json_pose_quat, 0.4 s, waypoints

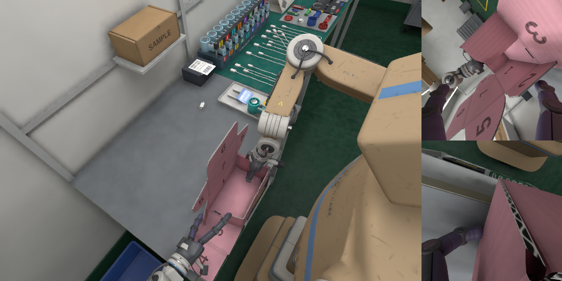R 355 -92 807, 20 8 -98, -28 96 2, 6, tips 0 -19 130, 0 4 129. L 354 143 901, 2 -98 -17, 64 14 -75, 126, tips 0 75 146, 0 -74 147. Base. Camera 179 316 1644, 37 -45 -81, -82 -56 -7
{"right": {"position": [0.355, -0.092, 0.807], "rotation": [0.107, -0.142, 0.984, 0.026], "gripper": 0.006, "thumb": [0.000, -0.019, 0.130], "index": [0.000, 0.004, 0.129]}, "left": {"position": [0.354, 0.143, 0.901], "rotation": [0.226, 0.257, 0.721, -0.602], "gripper": 0.126, "thumb": [0.000, 0.075, 0.146], "index": [0.000, -0.074, 0.147]}, "base": [0.000, 0.000, 0.000]}

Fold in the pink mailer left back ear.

{"right": {"position": [0.355, -0.093, 0.800], "rotation": [0.109, -0.142, 0.983, 0.028], "gripper": 0.000, "thumb": [0.000, -0.013, 0.127], "index": [0.000, -0.001, 0.126]}, "left": {"position": [0.322, 0.106, 0.900], "rotation": [0.225, 0.255, 0.722, -0.603], "index": [0.000, -0.074, 0.146]}, "base": [0.001, 0.000, 0.000]}
